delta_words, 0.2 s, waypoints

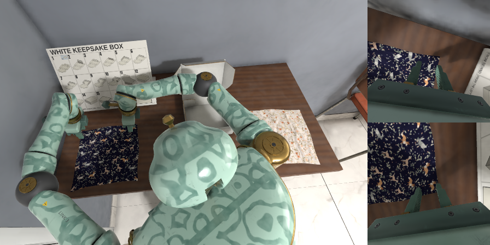R -259 721 403, -20 98 -3, -14 0 99, 36. L -475 723 372, -20 98 -4, -14 1 99, 36. Base. Camera 764, -2 87 50, 100 2 0

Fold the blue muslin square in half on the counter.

R left 2 down 19 away 1 tipaway 0 L left 4 down 18 away 1 tipaway 0 B500500500
